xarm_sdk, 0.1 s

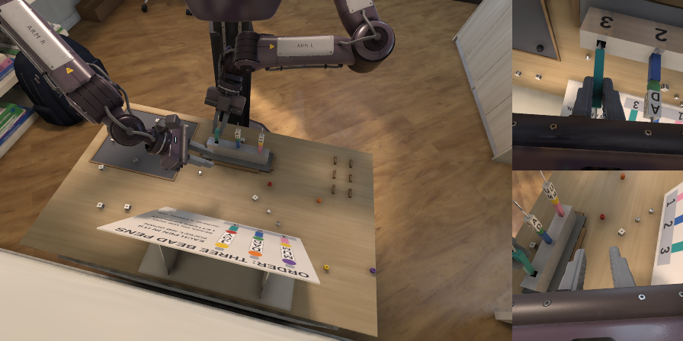R 465 -105 229, 0 77 -64, 100 0 0, 28. L 337 -76 186, 48 -32 -81, 32 93 -18, 11. Base. Camera 835 -51 786, -49 11 -86, 12 99 5
right.set_servo_cartesian([464.8, -104.9, 228.7, 179.6, -50.1, 90.2])
right.set_gripper_position(220)
left.set_servo_cartesian([336.6, -76.2, 186.4, -167.5, 33.5, 168.0])
left.set_gripper_position(84)
base.move(0.0, 0.0, 0.0)

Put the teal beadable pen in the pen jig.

right.set_servo_cartesian([464.8, -105.2, 228.7, 179.6, -50.1, 90.2])
left.set_servo_cartesian([334.8, -77.4, 181.0, -167.5, 33.8, 168.3])
left.set_gripper_position(3)
base.move(0.1, 0.1, 0.0)
